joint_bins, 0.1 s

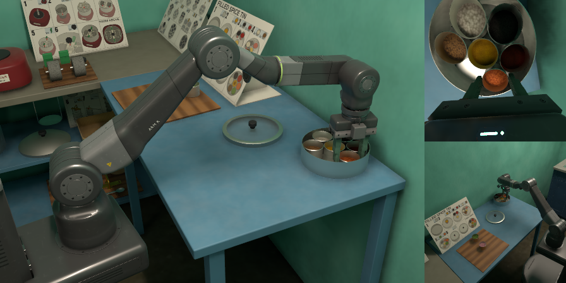R joints 14 61 37 0 83 -81, 727 -231 49, 0 0 -100, 92 -39 0, 59. Torso joints 337. Base. Camera -105 -955 743, 42 74 -52, 86 -51 -4

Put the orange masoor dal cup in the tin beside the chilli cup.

128 128 128 128 128 128 162 128 128 128 128
